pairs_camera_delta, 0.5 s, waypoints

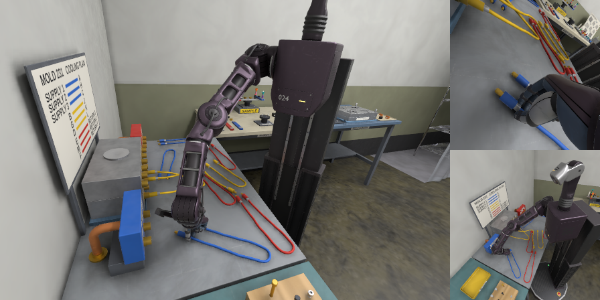R -112 277 689, -17 92 35, 27 -30 92, 7, tips 13 29 105, 20 49 106, 5 47 105, -8 34 56, -18 33 50. Base. Camera 572, 7 -90 -44

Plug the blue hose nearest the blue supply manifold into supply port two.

position x=+0 y=+3 z=+0 rotation rx=-0.2 ry=+0.0 rz=+0.0 grip=-2 thumb thumb_x=+0 thumb_y=-1 thumb_z=+0 index index_x=+0 index_y=+1 index_z=+0 middle middle_x=+0 middle_y=-7 middle_z=+0 ring ring_x=+0 ring_y=+0 ring_z=+0 little little_x=+0 little_y=+0 little_z=+0 | base forward=+0 left=+0 turn_left=+0.0
